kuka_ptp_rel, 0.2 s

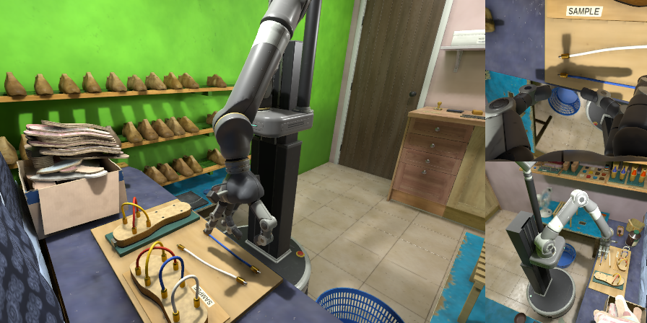R joints -61 48 -30 110 62 39 57, 482 382 94, 5 28 -96, 3 -96 -28, 49, tips 0 -37 159, 30 125 157, 0 35 161, -30 125 156. Torso joints 798. Base. Camera 861 732 498, -66 -66 -36, -71 70 3

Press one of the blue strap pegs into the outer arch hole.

PTP_REL {A1 5.19, A2 -1.65, A3 5.45, A4 1.66, A5 4.54, A6 -3.27, A7 -20.54}
GRIP(49.6)
